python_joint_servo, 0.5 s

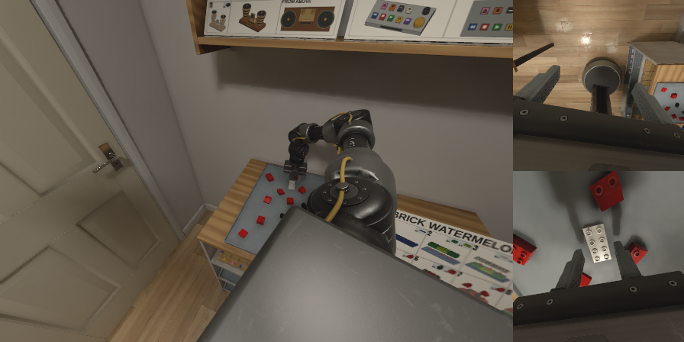R joints 64 83 -94 72 -60 6 148, 323 -717 40, 0 0 -100, -92 -38 0, 46. L joints 137 6 -134 68 -79 56 139, 585 186 483, 0 0 -100, 0 -100 0, 110. Torso joints 808. Base. Head -54 41. Camera 99 -69 692, 44 -61 -66, -81 -58 0
right.servo_j([1.110, 1.456, -1.648, 1.257, -1.048, 0.108, 2.581])
right.gripper.move(0.046)
left.servo_j([2.388, 0.102, -2.335, 1.179, -1.370, 0.981, 2.418])
left.gripper.move(0.110)
torso.move(0.808)
base.move(0.000, 0.000, 0.000)
head.move(-0.950, 0.721)

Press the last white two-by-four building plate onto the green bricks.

right.servo_j([1.062, 1.427, -1.664, 1.222, -0.984, 0.129, 2.565])
right.gripper.move(0.006)
head.move(-0.948, 0.721)
